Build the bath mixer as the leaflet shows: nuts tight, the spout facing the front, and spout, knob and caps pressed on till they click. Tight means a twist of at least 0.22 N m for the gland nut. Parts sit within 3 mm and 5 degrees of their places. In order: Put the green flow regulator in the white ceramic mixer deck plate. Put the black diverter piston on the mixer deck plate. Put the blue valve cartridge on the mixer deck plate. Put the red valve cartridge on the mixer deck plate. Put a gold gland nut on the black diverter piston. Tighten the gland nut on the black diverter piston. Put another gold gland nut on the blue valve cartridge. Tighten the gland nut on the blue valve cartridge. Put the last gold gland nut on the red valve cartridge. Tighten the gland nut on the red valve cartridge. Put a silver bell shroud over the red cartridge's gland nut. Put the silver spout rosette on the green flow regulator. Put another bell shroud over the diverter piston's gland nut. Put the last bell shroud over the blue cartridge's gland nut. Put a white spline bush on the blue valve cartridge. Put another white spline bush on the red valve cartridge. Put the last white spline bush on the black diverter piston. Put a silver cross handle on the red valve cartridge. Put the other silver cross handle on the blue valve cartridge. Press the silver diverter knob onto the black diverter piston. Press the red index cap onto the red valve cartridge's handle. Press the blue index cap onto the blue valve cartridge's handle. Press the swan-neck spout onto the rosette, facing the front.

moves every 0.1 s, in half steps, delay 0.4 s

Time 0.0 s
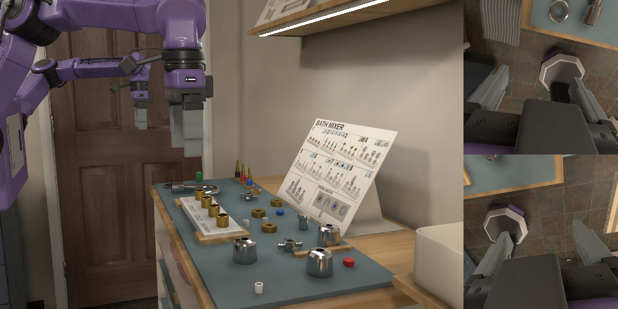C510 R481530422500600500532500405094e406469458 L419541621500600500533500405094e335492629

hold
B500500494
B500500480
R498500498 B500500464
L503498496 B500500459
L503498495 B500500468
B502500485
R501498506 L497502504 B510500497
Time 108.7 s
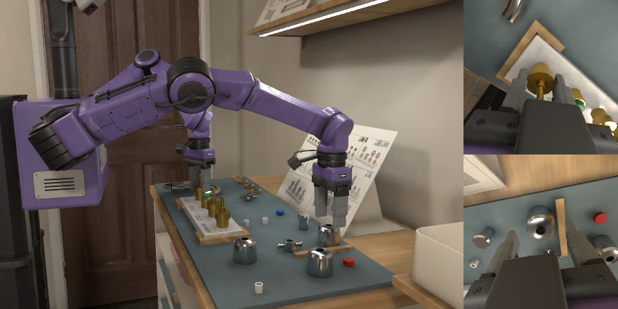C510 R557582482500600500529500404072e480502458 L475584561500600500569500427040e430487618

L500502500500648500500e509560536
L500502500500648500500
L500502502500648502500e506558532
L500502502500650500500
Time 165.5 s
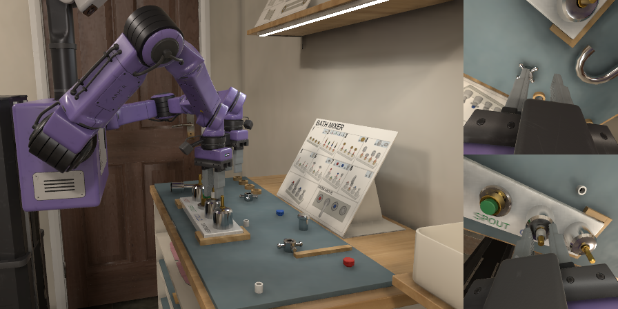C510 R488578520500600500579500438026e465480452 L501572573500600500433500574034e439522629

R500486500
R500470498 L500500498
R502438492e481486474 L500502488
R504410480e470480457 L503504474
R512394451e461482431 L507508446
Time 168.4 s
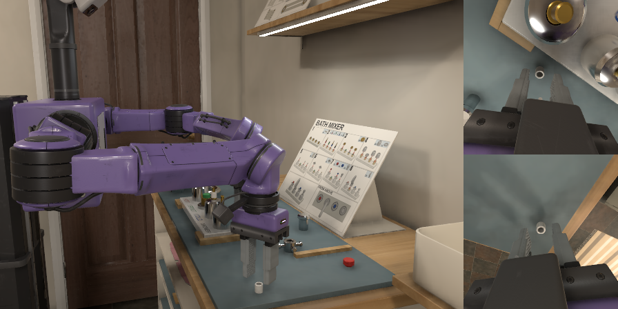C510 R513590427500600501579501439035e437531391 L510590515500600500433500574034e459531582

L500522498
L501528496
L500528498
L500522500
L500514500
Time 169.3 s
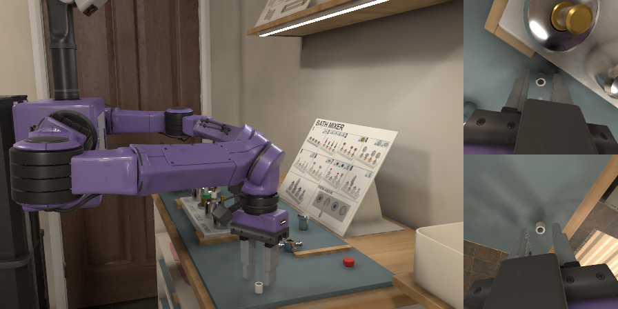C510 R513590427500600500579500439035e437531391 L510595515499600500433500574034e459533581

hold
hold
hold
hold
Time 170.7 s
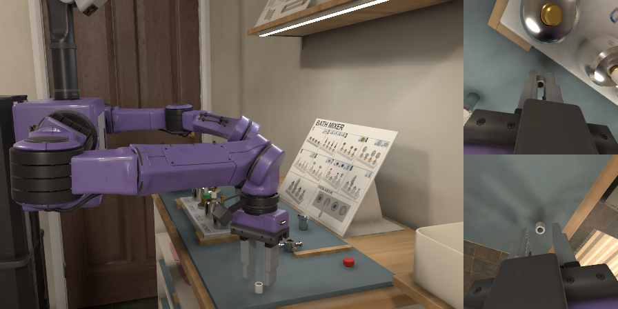C510 R513590427500600500579500439035e437531391 L507583519501600500433501574014e458528586

L411444621e438468630
L408460625e426476628
L408474625e417486622
L414492614e417498608
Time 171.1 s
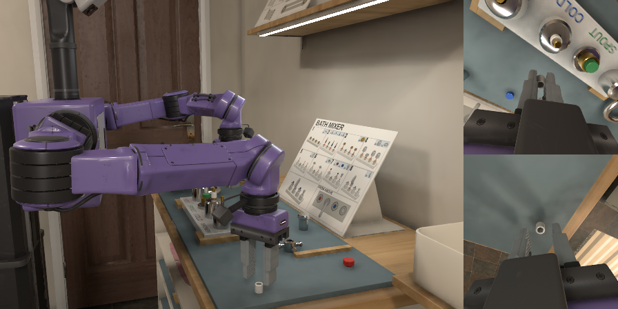C510 R513590427500600500579500439035e437531391 L497570532502600499433502574014e453518605

L424508597e423508591
L446520569
L467524542
L486520522
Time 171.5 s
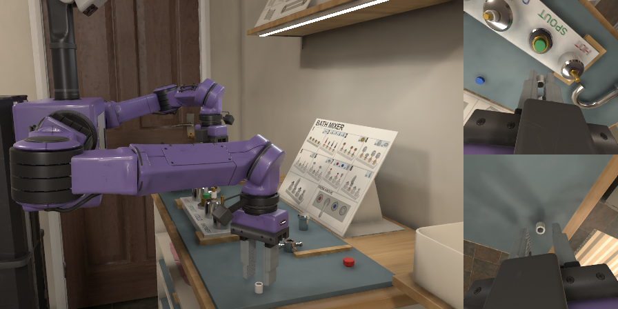C510 R512590427500600500579500439035e437531391 L482565552501600499433502574014e440515625

hold
hold
hold
L498500500
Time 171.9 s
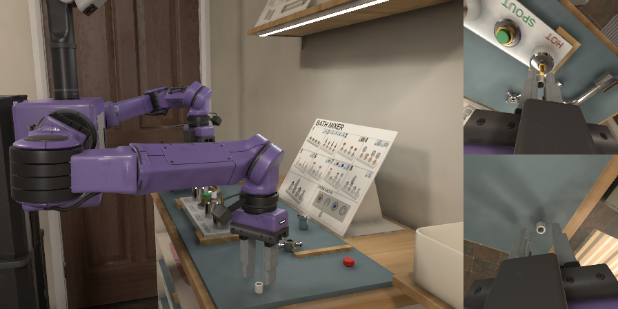C510 R513590427500600500579500439035e437531391 L475568561500600500433500574014e433517634

hold
R500506500 L500502498
R500516502498502500500 L501506496
R500526502 L503512496
R500530502 L501516496
R500526500 L502522498
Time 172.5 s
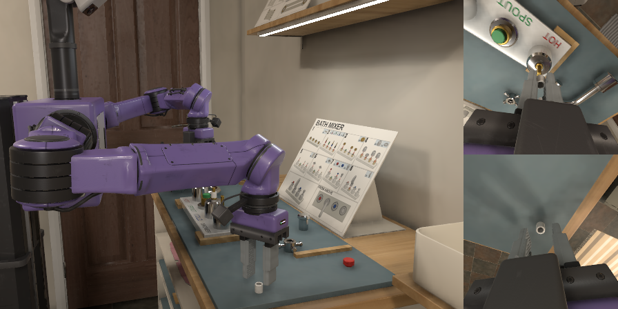C510 R513590427500600500579500439035e437531391 L475569561500600500433500574014e432518634

R500516500 L500526500
R500508500500500498465 L500530500
L500534500
L500530500
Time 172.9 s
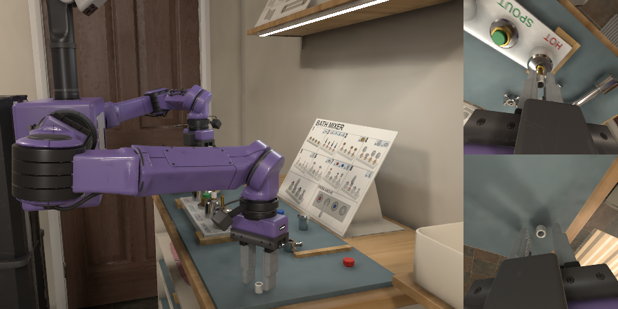C510 R513595427500600499579500438035e438530391 L475571561500600500433500574014e433519633

L500526500e502522502
hold
L500510500
hold
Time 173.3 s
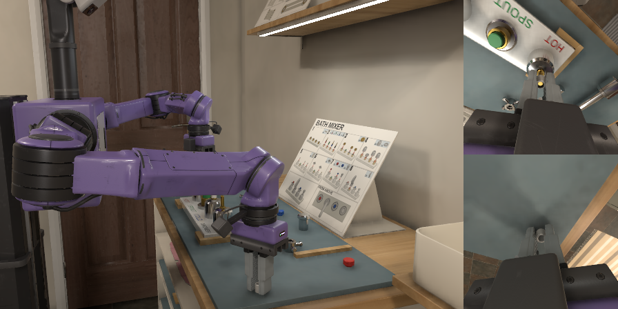C510 R513596427501600499579499438013e437531391 L475575561500600500433500574014e434521634

hold
hold
R500486502 L498502500500500500512
R498470508
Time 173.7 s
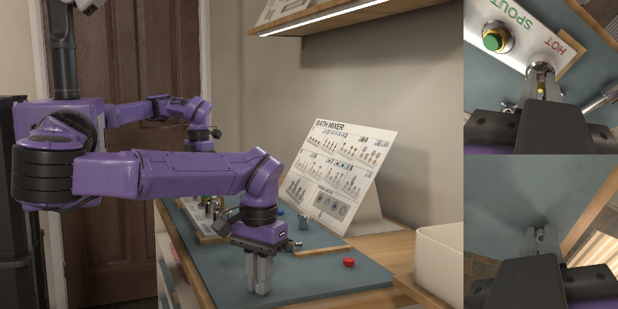C510 R512596427501600499579499438013e437531391 L475578561500600500433500574014e434523634

R491444533
R484426562 L500498500
R474416601 L500488502
R469416628 L502474502
R465422648 L509452506
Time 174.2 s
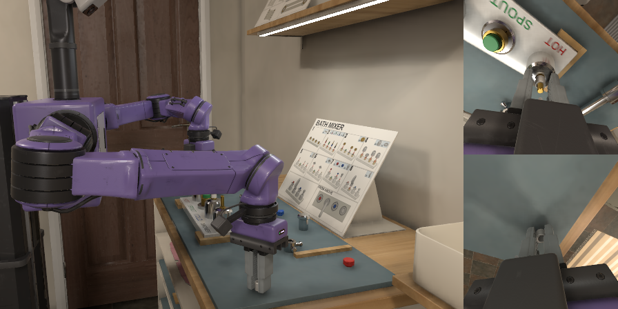C510 R512593428501600500579499438013e437531391 L475578561500600500433500574026e434523634

R461430657e557392550 L521438508500502500500
R458440661e561392563 L549442520500504500500
R457448665e562396578 L578462530500506500539
R457454667e563398592 L608498542500508500500
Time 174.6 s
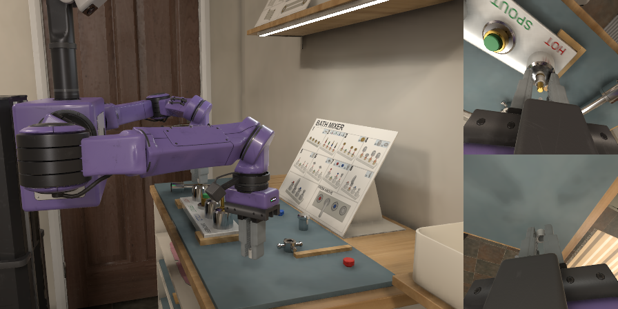C510 R509580443501600499579498438013e442520394 L475576561500600500433500574026e433521634

R458462669e561406604 L625530549500510500500
R460474659e556420607 L630558552500510500500
R463490644e551440604 L624576551500508500500
R473506607 L606584543500508498500
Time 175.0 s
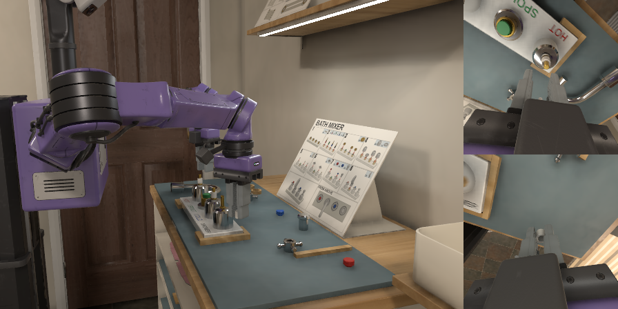C510 R501569472501600498579498438013e453502405 L486568565500600500435500576065e435519632

R482516570 L585584533500506498500
R491516535 L557570521
L533554511e511536486
L513532505
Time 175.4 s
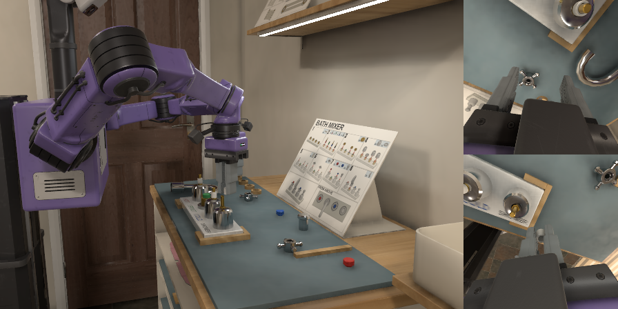C510 R496566493501600498579498438013e461490422 L504576572499600500438500579065e442527626

hold
hold
hold
hold
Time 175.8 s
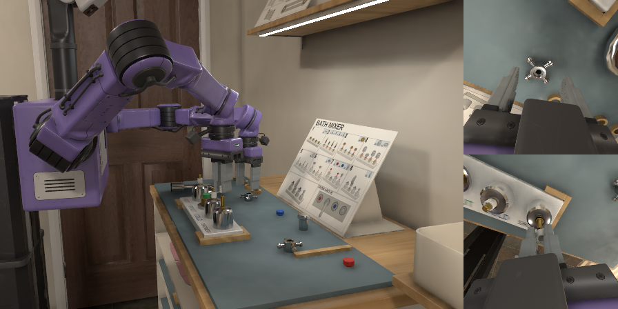C510 R494568500501600499579499438013e463490426 L513587576499600500440500580065e444533623

R500504500 L500506498
R500508502 L501514496500502500500
R500514502 L501528496
R500520502 L503536496
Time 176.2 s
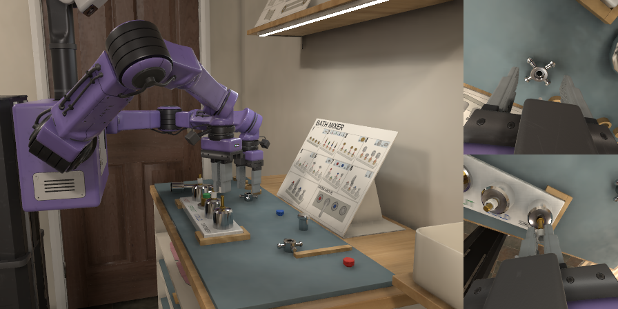C510 R494568500501600499579499438013e463490426 L513588576500600500440500580065e444533623

R500524500 L500538498
R500528500 L500530498
R500530500 L500518500
R500530500 L500508500500500498460
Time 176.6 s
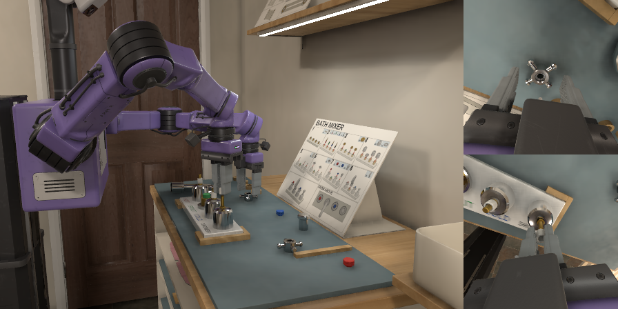C510 R494570500500600499579499438013e464490426 L514592576500600500441500581065e444535623

R500526500 L500502500500500498460
R500520500 L500500500500500500460
R500512500 L500500500500500500490
R500506500 L500500500500500500490
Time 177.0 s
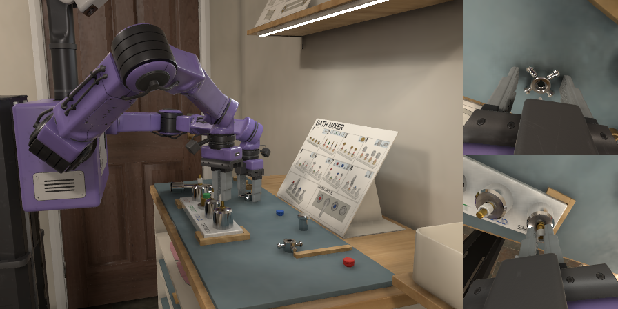C510 R494575500500600499579499438013e465492427 L514595575500600500441500581063e444536622

L500500500500500500490
hold
hold
hold
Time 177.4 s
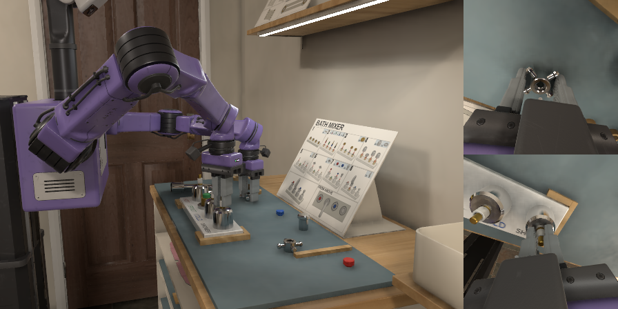C510 R494577500501600499579499438013e466492427 L514596575500600500441500581044e444536623

hold
R500500500500500500512 L498486500
L495468497500498500500e500490502
Re503506496 L479438492500492500500e491472513
L456412483500486500500e485456524
R498488500 L424396473500474500500e473438533
R498472500 L395390463500466500500e466426536
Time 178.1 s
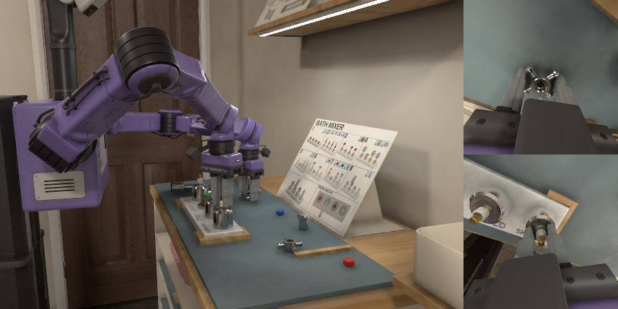C510 R494578500500600499579499438025e466492427 L514594575500600500441500581044e444536623

R502444498500494500500 L372398456500458502500e458422539
R509422494500488500500 L361410452500454502500e457420530
R523414484500468500500 L363434452499456504500e458432526
R540424471500448500539 L376458457501460504500e466444518
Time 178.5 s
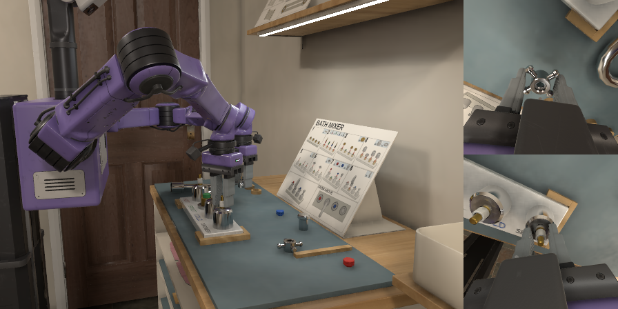C510 R494576500500600499579499438025e466492427 L504579572501600500432501573044e441528627

R561452457500422502500 L409488468501470504500e477470514
R578484446500404502500 L443508479501480504500
R589518440500392502500 L473514491500488502500
R592542437500386500500 L491512496
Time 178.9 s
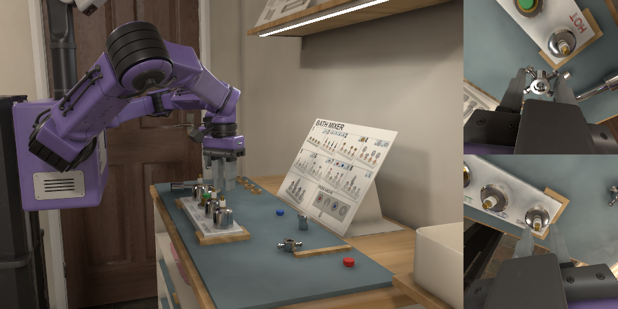C510 R497564498501600500587499450037e463491424 L483567564501600500416501555044e434516632

R592562435500384500500e527576479
R590572434500384498500e526578483
R588582436500388498500e526576491
R585588439498394498500e523570496
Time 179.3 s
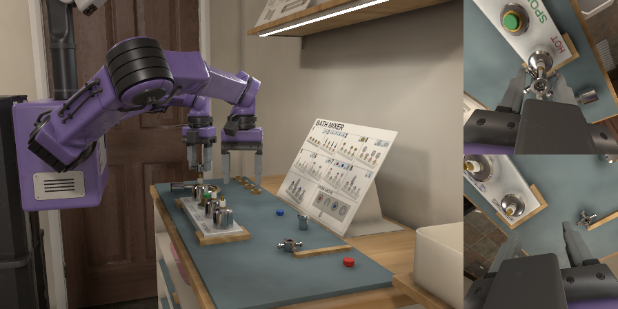C510 R512565488499600500599501512064e465499419 L476568561500600500412500547044e432515633

R571586449498410498500
R557576460498428498500
R538560473500450498500
R523542484500468498500
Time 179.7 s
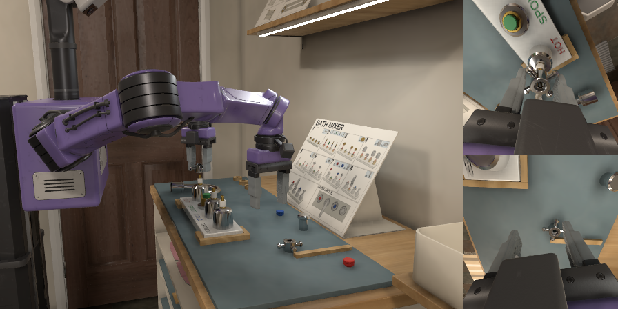C510 R525576479499600500578501562064e469511417 L475568561500600500411500547044e432515633

R511526494
hold
hold
hold
